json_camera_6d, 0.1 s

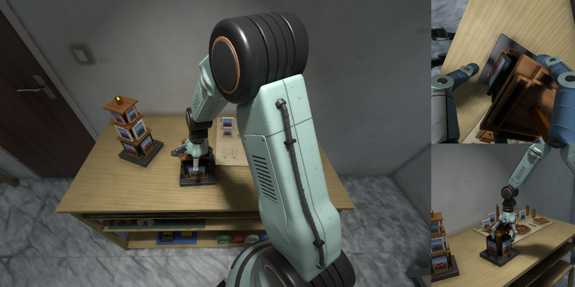R -88 76 766, -14 63 77, -7 -78 63, 109, tips 0 -53 148, 64 28 145, -60 26 145. Base. Head -34 47. Camera 764, 0 -68 -74
{"arm": {"position": [-0.088, 0.076, 0.766], "rotation": [-0.988, -0.036, -0.148, -0.066, -0.777, 0.626], "gripper": 0.109, "thumb": [0.000, -0.053, 0.148], "index": [0.064, 0.028, 0.145], "middle": [-0.060, 0.026, 0.145]}, "base": [0.000, 0.000, 0.000], "head": [-0.593, 0.826]}

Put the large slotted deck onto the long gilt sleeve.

{"arm": {"position": [-0.088, 0.080, 0.768], "rotation": [-0.988, -0.036, -0.148, -0.066, -0.778, 0.625], "gripper": 0.094, "thumb": [0.000, -0.057, 0.148], "index": [0.046, 0.024, 0.149], "middle": [-0.045, 0.024, 0.149]}, "base": [0.000, 0.000, 0.000], "head": [-0.592, 0.826]}
